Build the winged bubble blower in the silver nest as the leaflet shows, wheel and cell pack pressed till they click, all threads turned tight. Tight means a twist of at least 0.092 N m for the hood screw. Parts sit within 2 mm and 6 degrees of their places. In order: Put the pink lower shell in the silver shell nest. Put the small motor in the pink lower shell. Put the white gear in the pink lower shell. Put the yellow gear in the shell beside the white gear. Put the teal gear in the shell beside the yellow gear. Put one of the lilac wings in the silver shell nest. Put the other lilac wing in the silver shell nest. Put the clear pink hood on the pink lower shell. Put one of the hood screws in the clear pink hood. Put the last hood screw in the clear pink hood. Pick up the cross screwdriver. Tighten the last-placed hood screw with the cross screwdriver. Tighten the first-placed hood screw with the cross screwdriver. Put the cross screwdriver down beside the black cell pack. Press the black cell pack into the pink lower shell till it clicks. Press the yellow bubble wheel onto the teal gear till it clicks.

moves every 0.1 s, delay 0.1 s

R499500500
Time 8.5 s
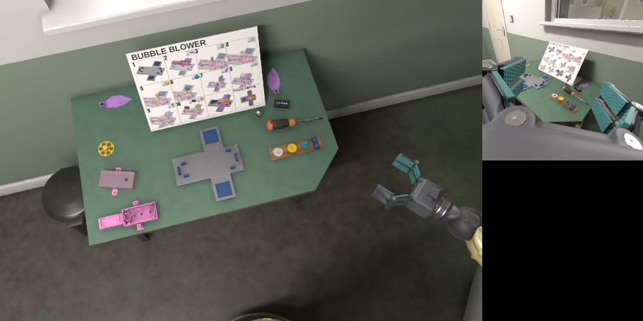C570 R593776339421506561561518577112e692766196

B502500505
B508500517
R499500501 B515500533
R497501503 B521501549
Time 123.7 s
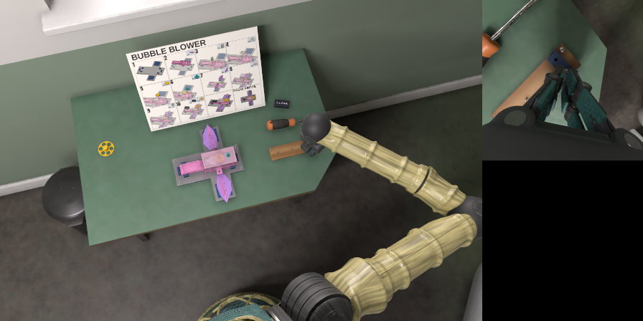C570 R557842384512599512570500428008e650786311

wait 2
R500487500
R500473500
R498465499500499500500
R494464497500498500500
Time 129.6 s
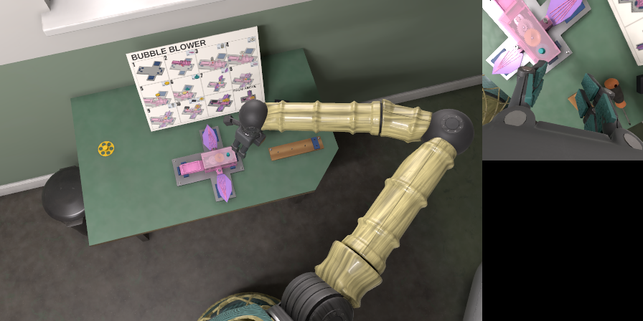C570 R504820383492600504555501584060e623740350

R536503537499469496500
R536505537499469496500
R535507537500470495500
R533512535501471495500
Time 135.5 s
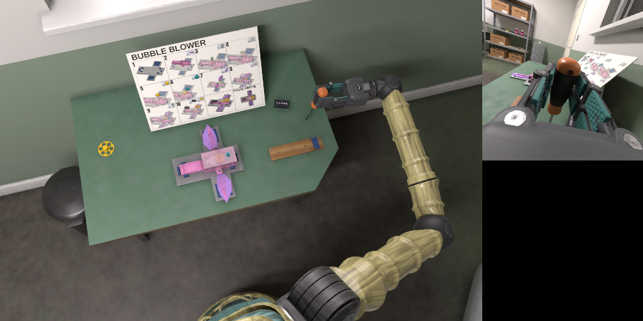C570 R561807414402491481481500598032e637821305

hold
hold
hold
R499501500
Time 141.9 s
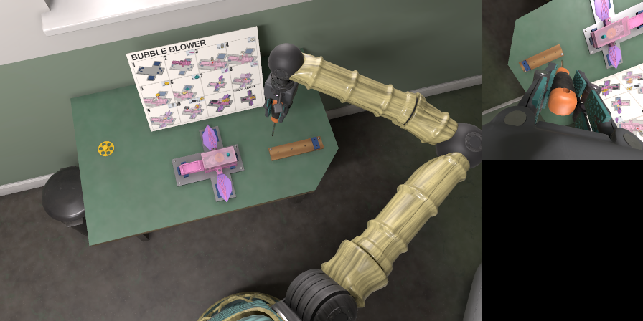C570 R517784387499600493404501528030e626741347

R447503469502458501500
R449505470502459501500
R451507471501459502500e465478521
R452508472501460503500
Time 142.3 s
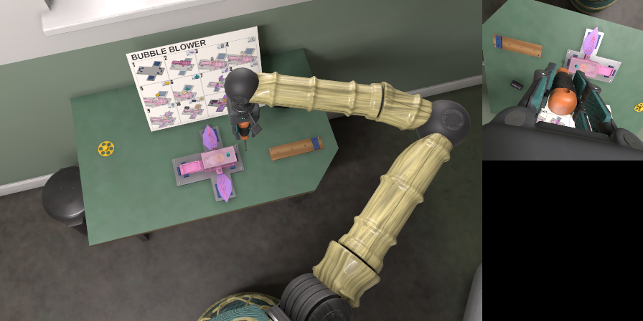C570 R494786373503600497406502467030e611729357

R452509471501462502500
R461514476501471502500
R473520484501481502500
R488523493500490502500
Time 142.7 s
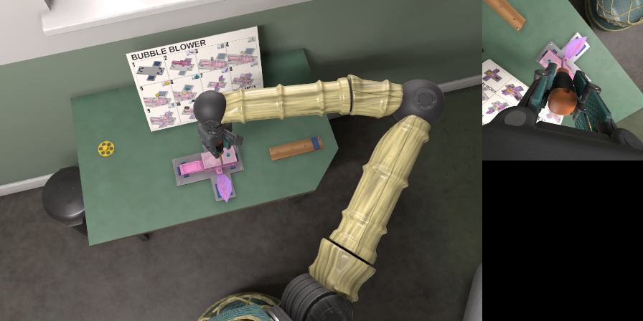C570 R477792364501600500429501430030e596722364

R498522499
R500513500
hold
hold
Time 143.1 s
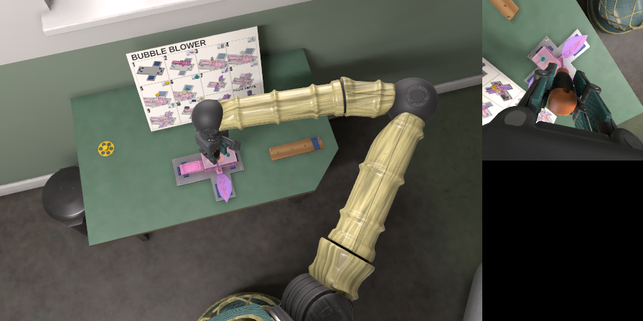C570 R476798363500600499431500428030e595724365

hold
hold
hold
R500500499
R501500500
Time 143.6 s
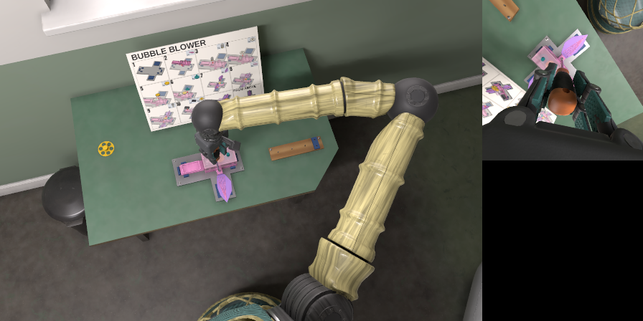C570 R476798363500600499431500428030e595724365

hold
R500500500
hold
hold
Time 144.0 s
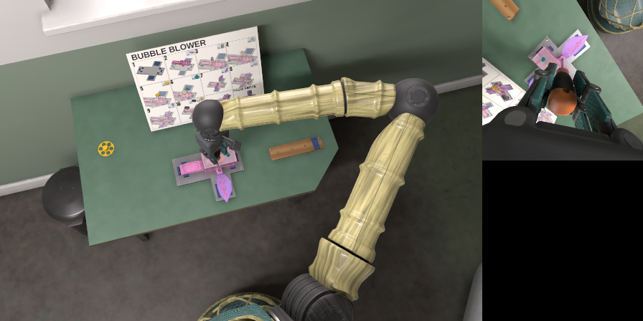C570 R477798364500600499431500428030e596724365

R500501499
R501503499
R501505500
R500505500500504500500
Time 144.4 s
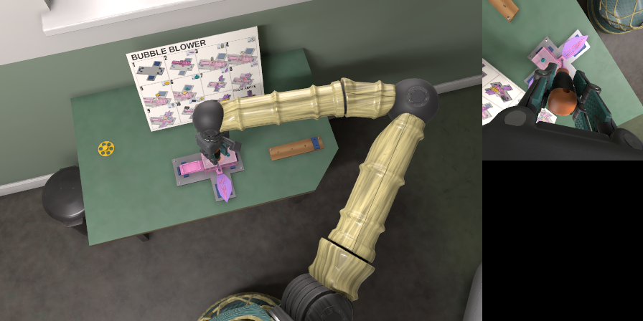C570 R477800364500600499431500428030e596725365

R500504500500522500500
R501502500500541500500e500501500
R501502501500550500500
R501502501500552500500
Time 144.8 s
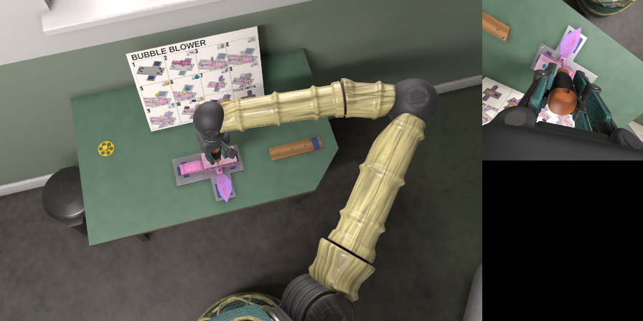C570 R477800364500600500405500470030e596724365

R501502501500552500500
R501503500500552500500
R501503500500553500500
R501502500500552500500e502499499
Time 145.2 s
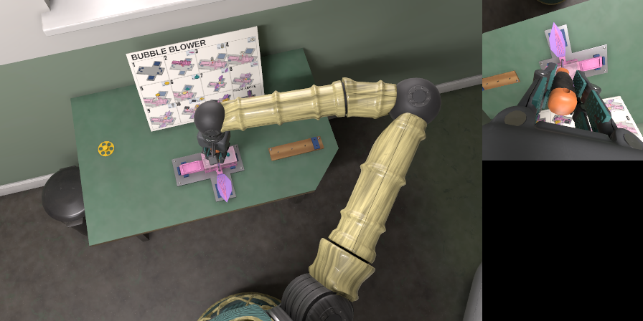C570 R478800364500600499411501546030e596722364

R501502499500552500500
R501502499500552500500
R501502499500552500500
R501502499500552500500e501499499
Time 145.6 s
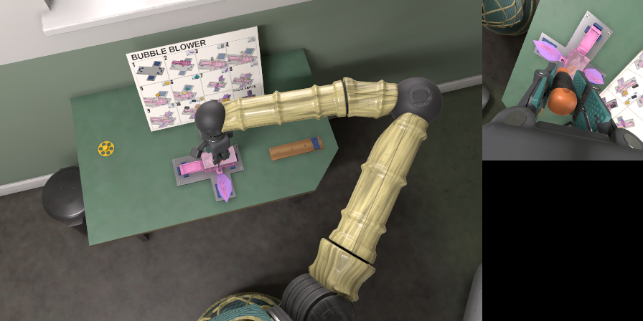C570 R479800364501600499469501595030e596721364

R501502499500552500500
R500502499500553500500
R500502498501552500500
R500502498501552500500
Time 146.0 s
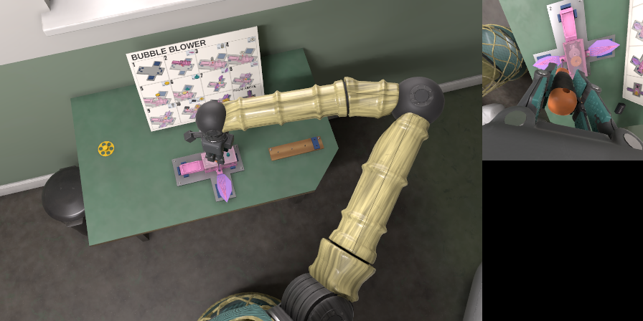C570 R479800363501600499545501589030e596719363

R500502499501553500500e500498500
R500502499500553500500
R500502499500552500500
R499502499501552500500
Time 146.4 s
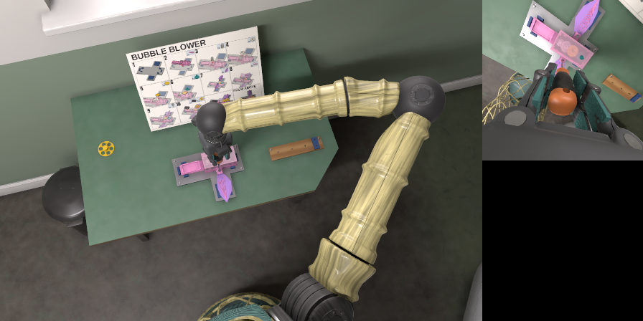C570 R479800363500600499595500532030e596717363

R499502499501553499500
R499502500500552499500
R499502500500552499500e496495500
R499502499501552499500
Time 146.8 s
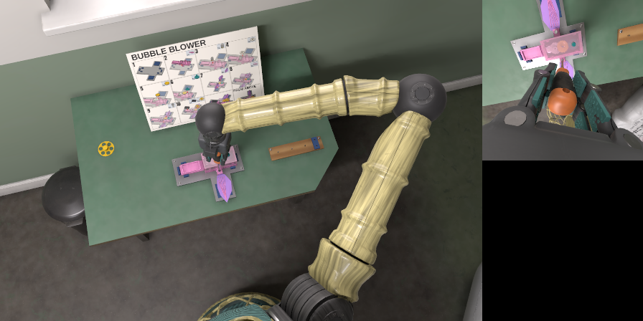C570 R478801362500600499590500456030e595715362

R499502499501552499500
R499502500500537499500
R500502500500516499500
hold
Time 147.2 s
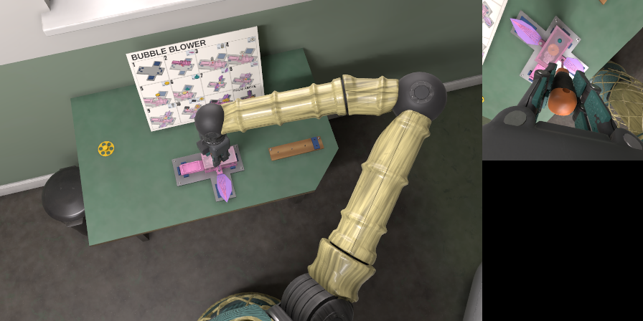C570 R478801362500600499556499417030e594712362

hold
R500497500500494499500
R500494499500486499500
R501493499500472499500e501504501
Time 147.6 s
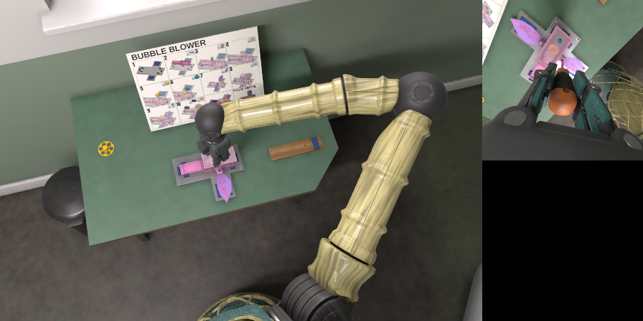C570 R478800362500600499563499423030e594712362

R500496498500457500500
R501499499500450500500
R501499500500450500500
R501499500500450500500
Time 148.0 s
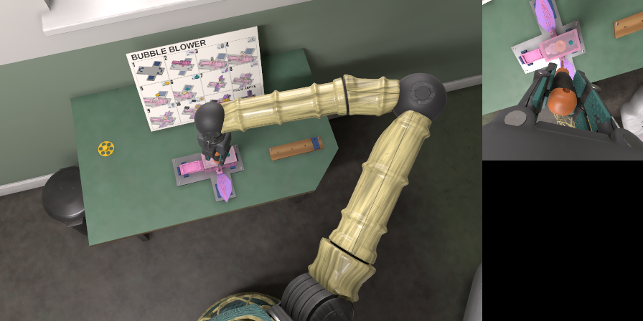C570 R479799362501600499598499481030e595714362

R501500500500449500500e504509501
R501500501500449500500
R501499501500450500500
R501499501500450500500
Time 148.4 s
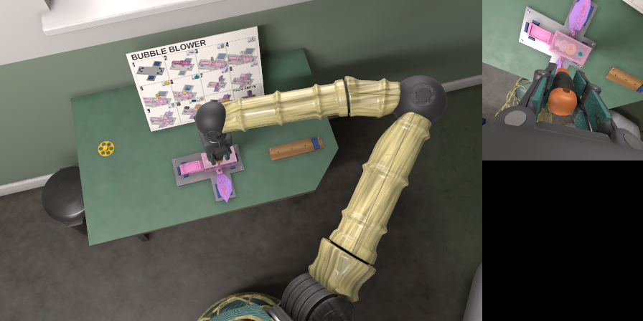C570 R479799363501600499584500554030e597717362

R500500501500450500500e502508502
R500500502500449500500
R500500502500449500500
R499499501500449500500
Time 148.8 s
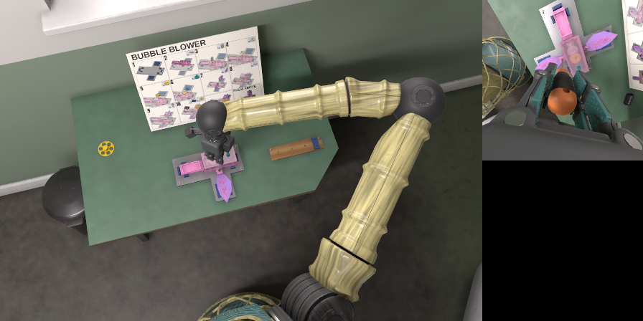C570 R479799364500600499524501597030e597720363

R498499501500449500500
R498499501500449499500e499507503
R499500501500450500500
R498500501500450500500
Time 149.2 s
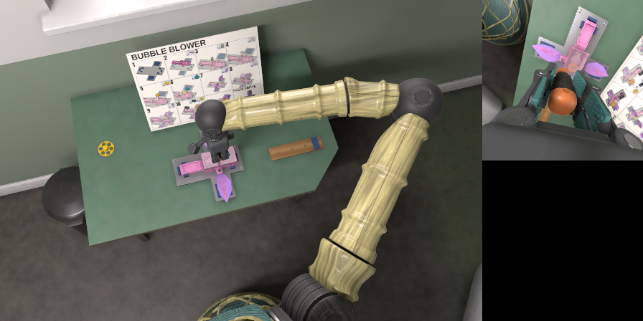C570 R479799364501600499450501587030e597723364

R498499500500449500500
R497499499500449500500
R498500499500450500500
R498500499500450500500
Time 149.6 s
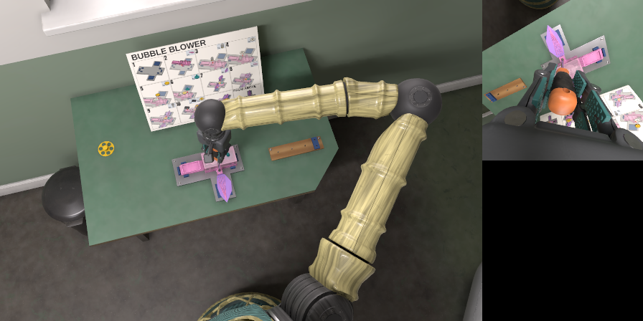C570 R478799364500600500404500528030e597723364

R498500499500449499500e498506503
R498499498500449499500
R498499498500449500500
R499499498500450500500
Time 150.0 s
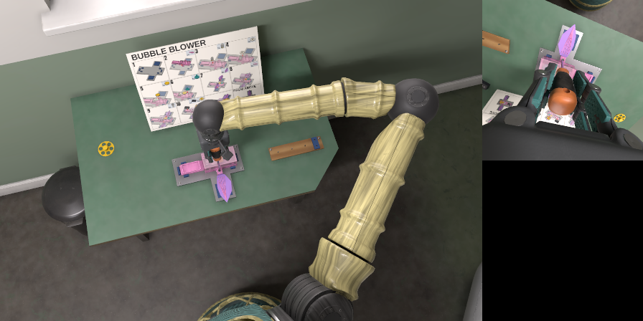C570 R477799364501600500411500454030e596725365

R499499498500465500500
R499499499500485500500
hold
hold
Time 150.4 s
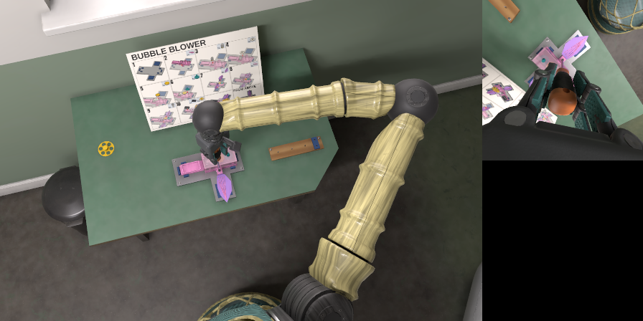C570 R477799364501600500431500428030e596725365

R499501500
R499503500
R500505500
R500506500500503500500
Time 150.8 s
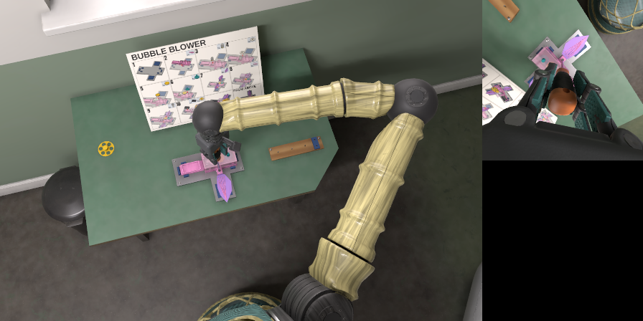C570 R477800364501600500430500428030e596725365

R501504500500521501500
R501502501500541500500
R501502501500550500500
R501502501500552500500e501500499
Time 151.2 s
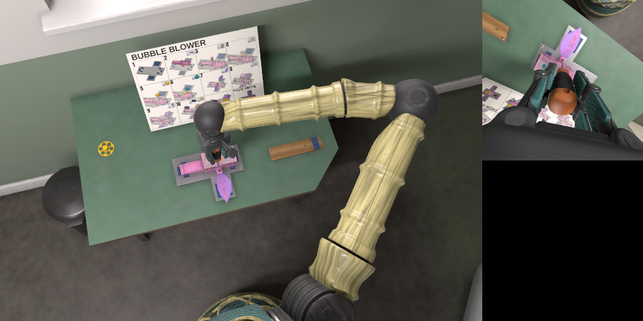C570 R477801364500600499404500471030e596725365

R501502500500552500500
R502502500500552500500
R502502500500552500500
R501502500500552500500
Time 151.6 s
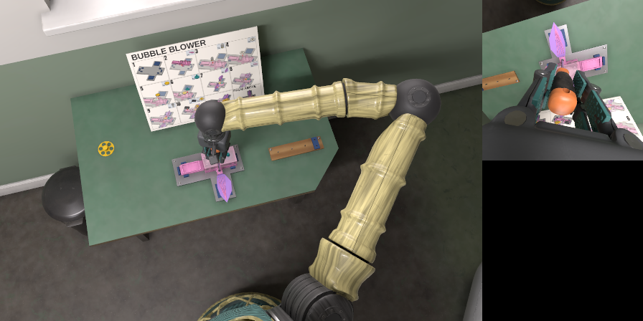C570 R478801364500600499411500546030e597724364

R501502499500552500500e500498499
R501502499500552500500
R501502499500552500500
R501502499500553500500e500498499
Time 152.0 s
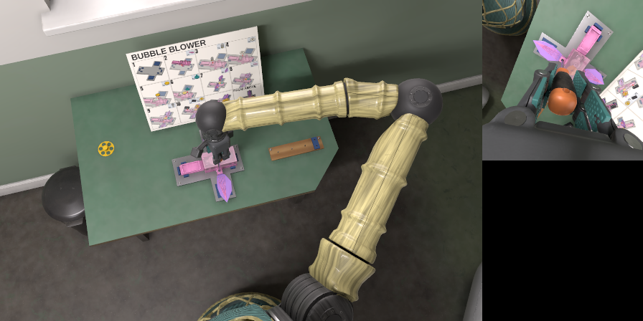C570 R479801364500600499469501595030e597722364

R500502498500552500500
R500502498501552500500
R500502498501552500500e499499500
R500502499500552500500
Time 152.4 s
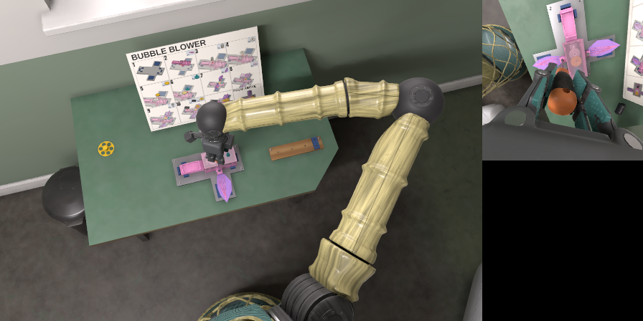C570 R479801363500600499545501589030e597721363

R500502499500552500500
R500502499501552500500
R499502498501553499500
R499502499501552499500
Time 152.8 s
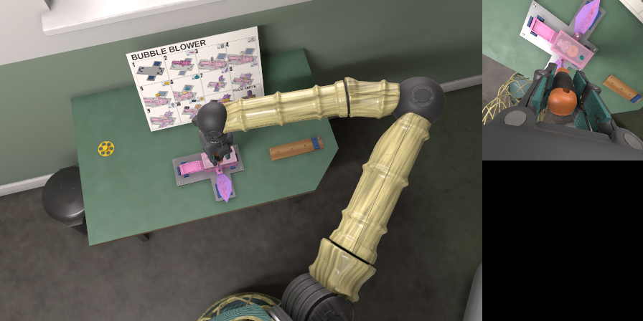C570 R479801363500600499595500531030e596718363

R499502499500552500500e498495499
R499502499500553500500
R499502499501552499500e497494500
R498502499500552499500
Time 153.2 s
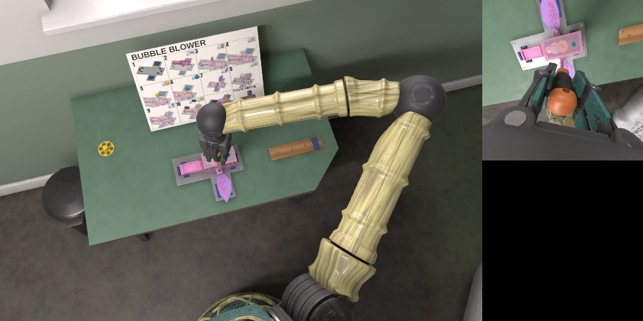C570 R478801362500600499590500456030e596716362

R499502500500551499500
R499502500500537499500
R500502500500517499500
hold
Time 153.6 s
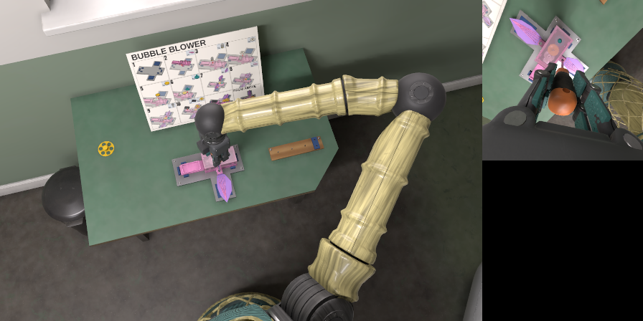C570 R478801363500600499555499417030e594713362

hold
R501497499500494499500
R501494499500486499500
R501494499500471499500e502504501
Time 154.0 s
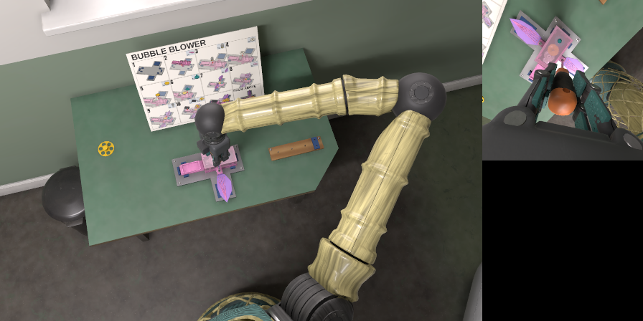C570 R478800363500600499563499422030e595713362

R500496498500457500500e503508502
R500498499500451500500e503509502
R501500500500450500500
R502500500500450500500
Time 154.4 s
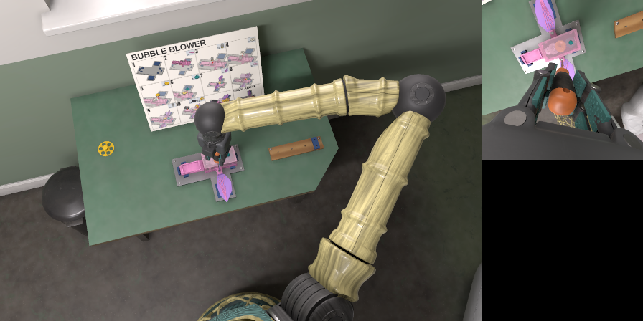C570 R479799362501600499598499480030e596717363

R502499500500449501500
R501499500500449501500
R501500501500450500500
R500500501500449500500
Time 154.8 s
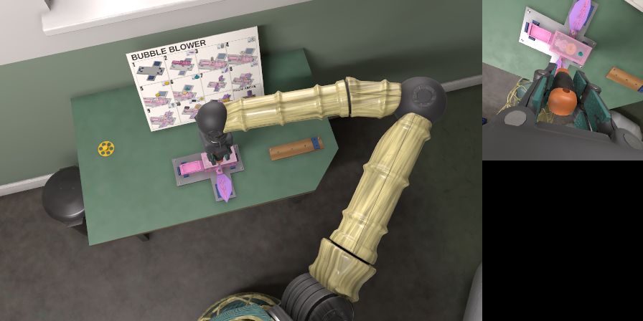C570 R479799363500600499584500554030e597719363

R500499501500449500500e502507501
R500499502501450500500
R500500502500450500500
R499500502500449500500
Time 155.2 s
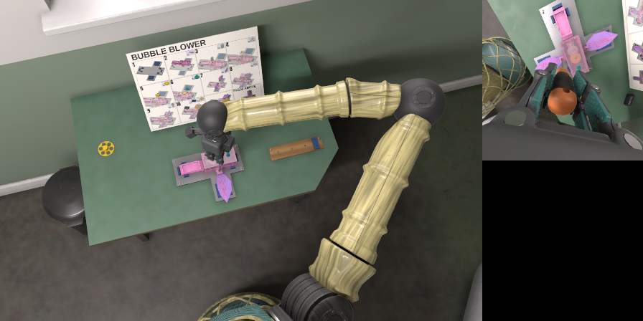C570 R479799364500600499524501597030e598721363

R498500501500449500500e501505502
R498499501500450500500
R498499501500450500500
R498500500500449500500
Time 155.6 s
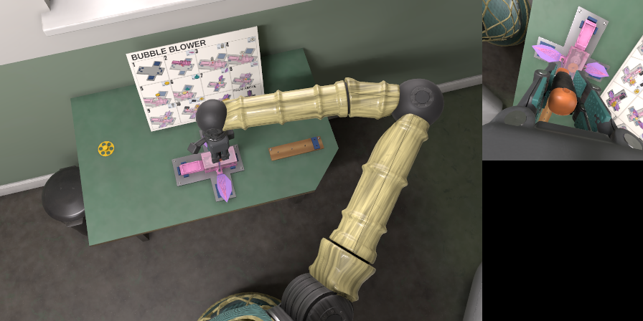C570 R479799364500600499450501587030e597723364

R498499500500449500500e499505502
R498499500500449500500
R498500500500449500500
R498500499500450500500
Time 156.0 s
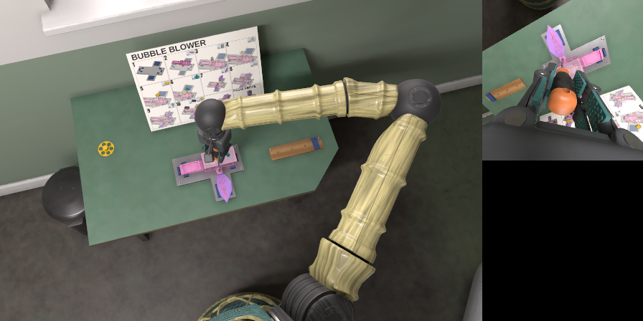C570 R478799365500600499404501528030e597724364

R497499498500450500500
R498499498500449500500e499505502
R498499498500449500500
R499500498500450500500
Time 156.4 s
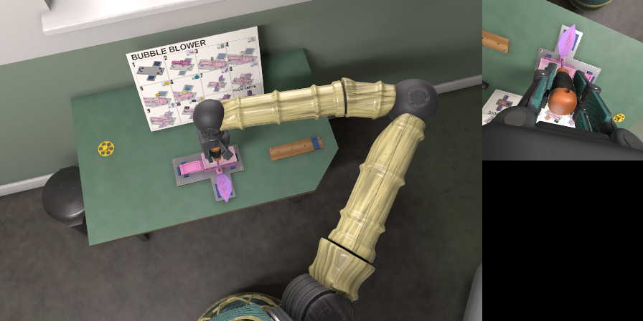C570 R477799364501600499411500454030e596726365

R499499498500465500500
R499500498500485500500
hold
hold
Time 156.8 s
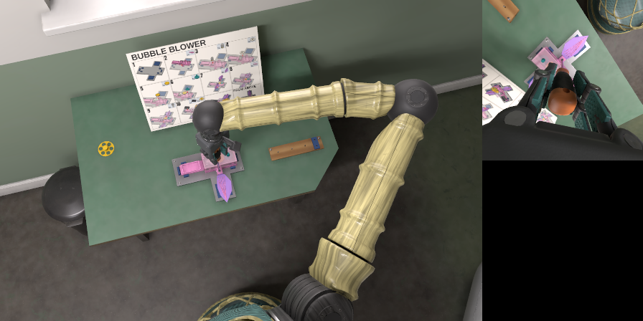C570 R477799364500600499431500428030e596726365

R500501500
R500502500
R500504500
R500505500500503501500
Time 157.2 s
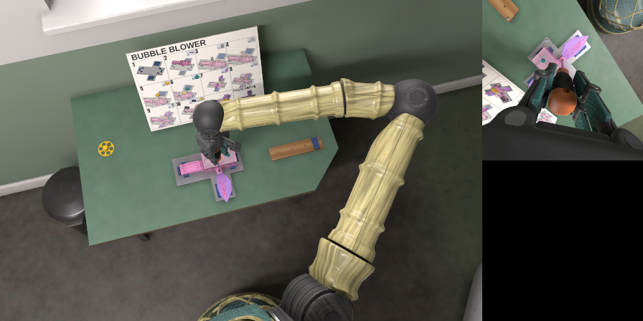C570 R477800364500600499430500428030e596726365

R500504500500521501500
R501502501501541500500
R501502501500550500500e500500499
R501502501500552500500
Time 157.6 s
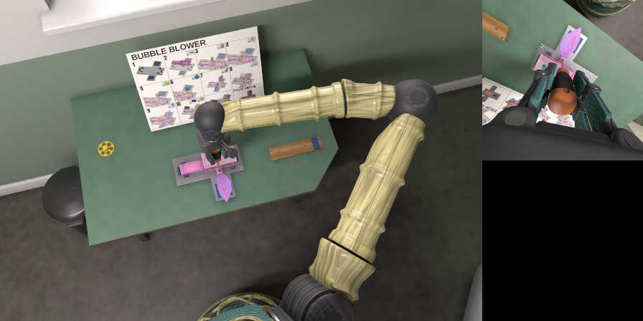C570 R477801364500600499404500470030e596726365

R501502501500552500500
R501502500500552500500
R501502500500553500500e502500499
R502502500500553500500
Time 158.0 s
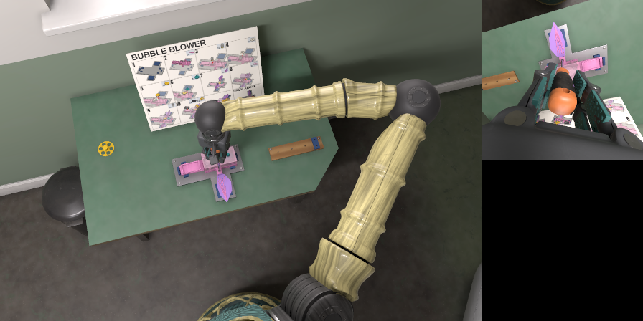C570 R478801364500600499411501546030e597725365

R502502500500552500500
R501502499500552500500
R500502499500553500500
R500502499500553500500e499500500
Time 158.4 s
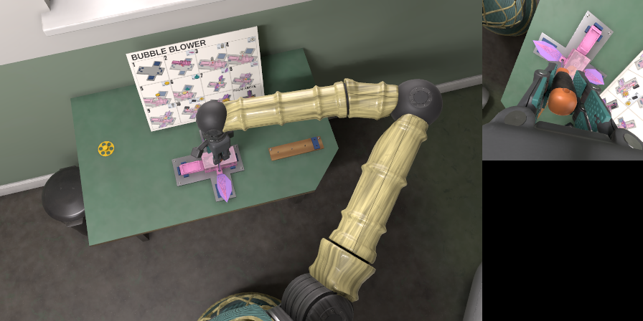C570 R479801364500600499469501595030e597723364

R501502499501552500500
R501502499501552500500
R500502499501552500500
R500502499501552500500
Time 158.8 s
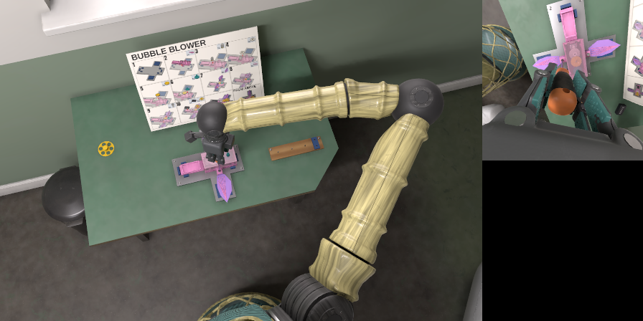C570 R479801363500600499545501589030e597722364

R500502499501553500500
R500502499501553500500e498499500
R499502499501552500500
R499502499501552499500
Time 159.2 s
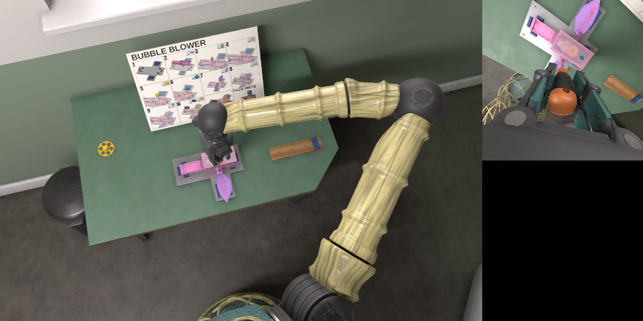C570 R479801363499600499595501532030e597721363

R499502499501552499500
R499502499501553499500
R499502500500553500500
R499502500500552499500e497495500
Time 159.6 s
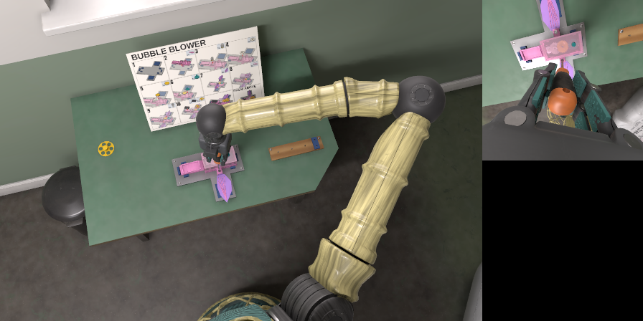C570 R478801363499600499590500456030e596717363

R498502500500551499500
R499502500501537499500
R500502500501516499500
hold
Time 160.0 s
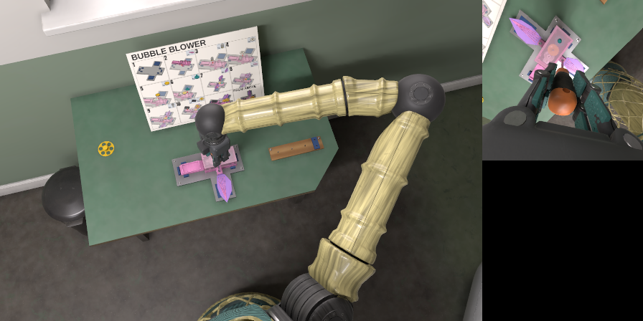C570 R478801362499600499556500417030e595716363

hold
R500497500500495499500
R500494499501487499500
R501493499501471499500
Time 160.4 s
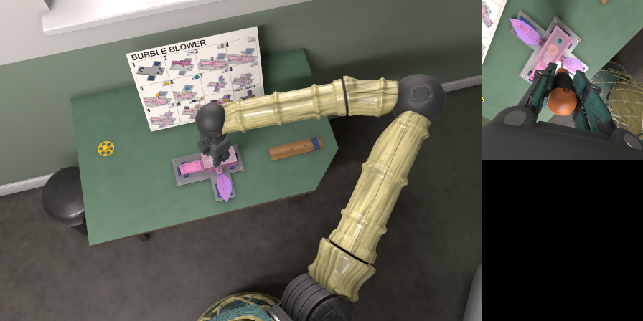C570 R478800363500600499563500422030e595715362

R501496498500457500500e502507501
R500498499500451500500e504509502
R501500500500450500500
R502500500500449500500
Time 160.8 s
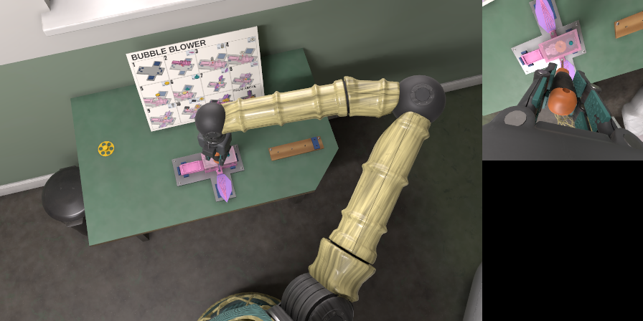C570 R479799362500600499598500481030e596718363

R501499500500449500500
R501499501500450500500
R501500501500450500500e502509501
R501500501500450500500
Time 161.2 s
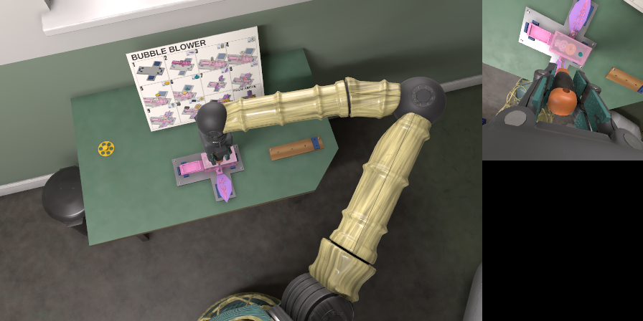C570 R479799363500600499584500554030e598720363

R500500501500449500500
R500499502500449500500
R499499501500449500500
R499499501500449500500
